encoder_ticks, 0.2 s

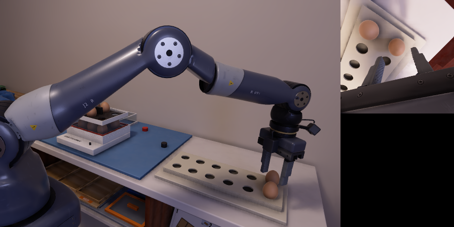R joints 50 67 34 -1 79 -10, 480 -496 100, -1 -1 -100, -64 -77 1, 56. Torso joints 547. Base. Camera -139 -481 426, 85 44 -29, 48 -88 6
2612,2806,2432,2042,2952,1935,56,547,0,0,2048

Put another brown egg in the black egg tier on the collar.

2611,2817,2434,2042,2938,1936,56,547,0,0,2048
